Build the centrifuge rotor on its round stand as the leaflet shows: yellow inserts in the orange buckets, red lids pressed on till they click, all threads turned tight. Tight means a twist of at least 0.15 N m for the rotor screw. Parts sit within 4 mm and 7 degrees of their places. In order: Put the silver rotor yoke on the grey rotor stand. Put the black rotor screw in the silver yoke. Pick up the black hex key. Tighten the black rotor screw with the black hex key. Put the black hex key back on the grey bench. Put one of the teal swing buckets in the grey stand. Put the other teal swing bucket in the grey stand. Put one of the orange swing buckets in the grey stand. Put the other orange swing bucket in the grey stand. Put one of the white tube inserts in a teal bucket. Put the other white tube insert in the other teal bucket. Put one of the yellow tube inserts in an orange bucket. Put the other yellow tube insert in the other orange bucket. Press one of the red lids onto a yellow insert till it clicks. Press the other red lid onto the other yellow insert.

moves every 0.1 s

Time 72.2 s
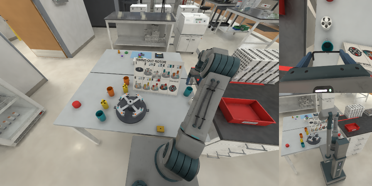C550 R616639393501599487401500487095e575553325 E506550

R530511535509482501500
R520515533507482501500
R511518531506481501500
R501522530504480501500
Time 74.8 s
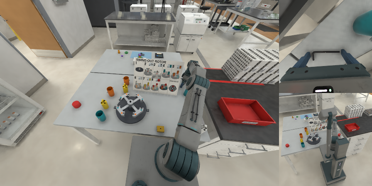C550 R615672423501600499434500425106e582594344 E506550

hold
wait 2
R501493500
R501484499
R503472496500497500500
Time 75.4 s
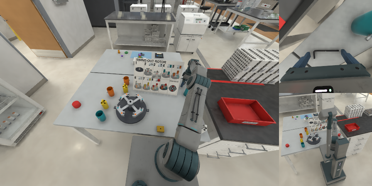C550 R615667422501600499434500424106e582592344 E506550

R506464493500494500500
R509458490501491500500
R510456487500490501500
R511458486500489501500
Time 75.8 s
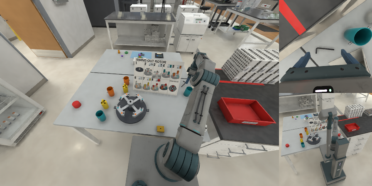C550 R619650418500600500445500417106e584581339 E506550

R510463488500490500500
R508471490500492500500
R505480493500491500500
R503491497500474500500
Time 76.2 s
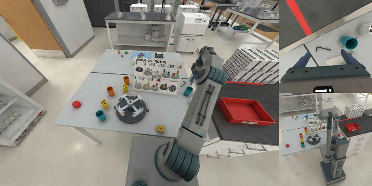C550 R622639414501600500459501409106e585574335 E506550

R501497498499455500500
R500500499499445500500
R500500500500443500500
R500500500500443500500
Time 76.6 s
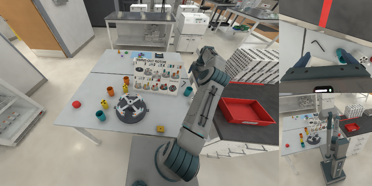C550 R622639414500600500537500407106e588575334 E506550

R500500500500447500500
R500501501500466500500
hold
hold
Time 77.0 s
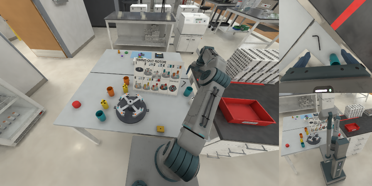C550 R622639414500600500570500429106e589576333 E506550

hold
B496500500
B485500500
B470500500
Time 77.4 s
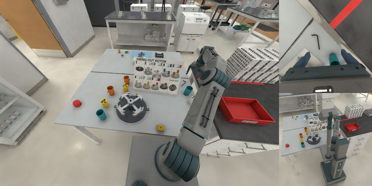C550 R622639414500600500570500429106e589576334 E506550

B456500500
B446500499
R500499499 B442500499
B442500499
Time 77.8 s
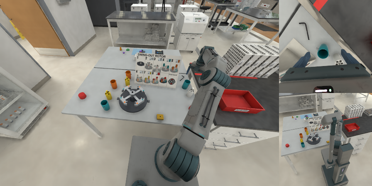C550 R622639414500600500570500429106e589576337 E506550

B448500500
B458500500
B473500500
B488500500
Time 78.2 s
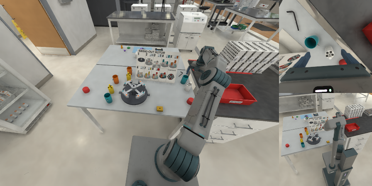C550 R622638415500600500570500429106e589575334 E506550

hold
hold
hold
hold
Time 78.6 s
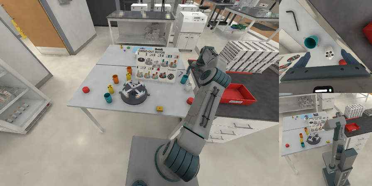C550 R622639414500600500570500429106e589575333 E506550

hold
hold
R500493500501499499500 B500500500
R500487501502498498500
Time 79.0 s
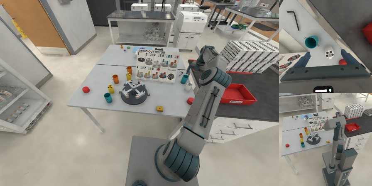C550 R622637414501600501571500429106e589575333 E506550

R499487504505496495500
R498494507508493493500
R497499509510491491500
R496503510512490491500
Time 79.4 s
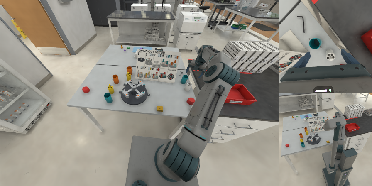C550 R621635417511599513578500437106e587566329 E506550

R495505510512490491500
R495506510512490491472
R495507511513490492500
R494507511514490492500
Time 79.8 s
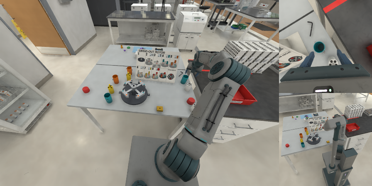C550 R619638422519592533586500449078e586558323 E506550

R494507510514490493500
R494507510513490493500
R495508510513491494500
R494508509512491495500
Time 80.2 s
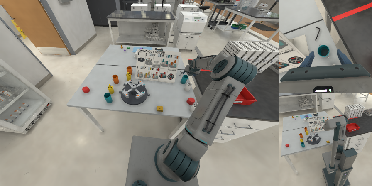C550 R617642426522582553592500462078e585554320 E506550

R496506506510493496500
R497504504507495498500
R498502502504498499500
hold
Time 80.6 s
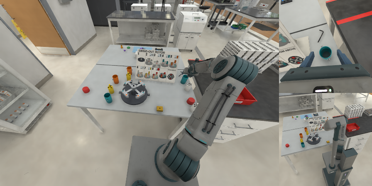C550 R615643427521576561595500467078e585553319 E506550

R500500501
hold
R500501501
R500506503
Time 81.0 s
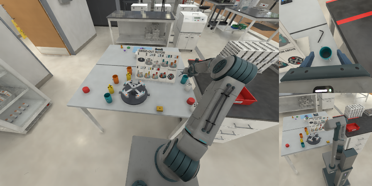C550 R615643428521576561595500467078e585553320 E506550

R501513505499499500500
R503520508
R503524508
R502522507
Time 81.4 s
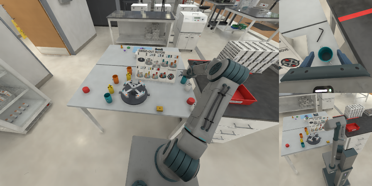C550 R616652431520577560595500468078e586559324 E506550

R501517505
R501509503
hold
hold
hold
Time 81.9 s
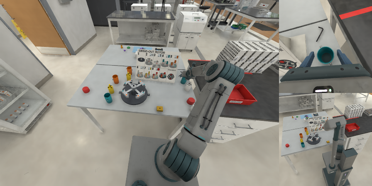C550 R617655432520577561595500468078e586562326 E506550

hold
R500500500500500500460
R500500499500500500460
R500500499500500500460
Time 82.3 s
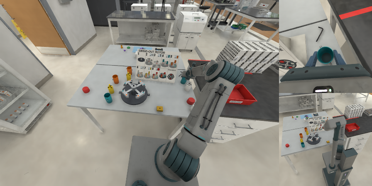C550 R617655432520577561595500468053e586562326 E506550

R500500500500500500490
R500499500500500500490
R499492499500501500490
R495484497
R483480489500503500500
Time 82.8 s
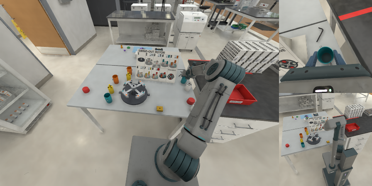C550 R616652431521577560594500467053e585560325 E506550

R471480480500504500500
R461483474500503499500
R458486471500503499500
R457490471500503500500
